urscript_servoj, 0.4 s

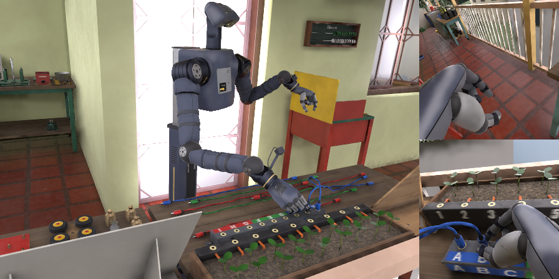R joints 16 18 7 82 28 -40 40, 665 -342 52, 53 49 -69, 76 -64 12, 1, tips 21 34 124, 17 56 125, 6 45 63, -10 42 56, -22 42 51. L joints -21 47 32 140 32 -81 62, 416 415 214, 36 -15 -92, -74 -65 -18, 15, tips 15 -26 124, 15 -67 125, 6 -43 75, -10 -40 66, -21 -39 60. Torso joints 720. Base. Camera 919 -1349 611, -51 80 -32, 83 55 4
servoj([0.2773, 0.3094, 0.1193, 1.4373, 0.4931, -0.7005, 0.6923]) # right
rq_move(251) # right
set_thumb([0.021, 0.034, 0.124]) # right
set_index([0.017, 0.056, 0.125]) # right
set_middle([0.006, 0.045, 0.063]) # right
set_ring([-0.010, 0.042, 0.056]) # right
set_little([-0.022, 0.042, 0.051]) # right
servoj([-0.3625, 0.8214, 0.5634, 2.4458, 0.5668, -1.4185, 1.0857]) # left
rq_move(216) # left
set_thumb([0.015, -0.026, 0.124]) # left
set_index([0.015, -0.067, 0.125]) # left
set_middle([0.006, -0.043, 0.075]) # left
set_ring([-0.010, -0.040, 0.066]) # left
set_little([-0.021, -0.039, 0.060]) # left
set_torso([0.720])
set_base([0.000, 0.000, 0.0000])

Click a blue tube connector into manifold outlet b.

servoj([0.2778, 0.3029, 0.1101, 1.4088, 0.4872, -0.6972, 0.6854]) # right
rq_move(255) # right
set_thumb([0.018, 0.060, 0.113]) # right
set_index([0.021, 0.030, 0.112]) # right
servoj([-0.3538, 0.8283, 0.5541, 2.4424, 0.5656, -1.4223, 1.0908]) # left
set_index([0.015, -0.068, 0.125]) # left
set_ring([-0.010, -0.040, 0.065]) # left
set_base([0.000, 0.000, 0.0005])
